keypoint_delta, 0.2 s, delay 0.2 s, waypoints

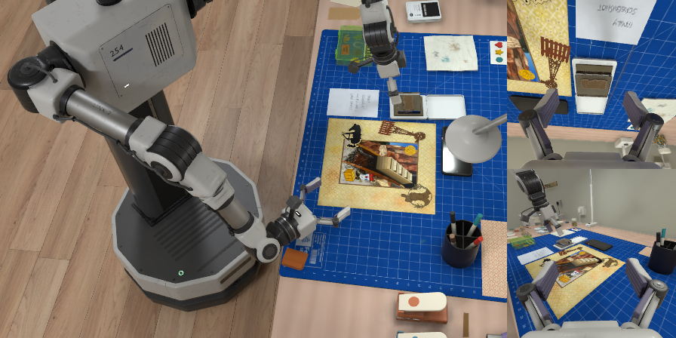R 43 1294 851, 81 0 59, 59 0 -81, 96. L 244 1356 1235, 27 96 -4, 9 1 100, 92. Camera 1448, -10 80 59, 99 12 0

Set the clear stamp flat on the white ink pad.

R500500500500500500500500500 L470468498500500500500500500
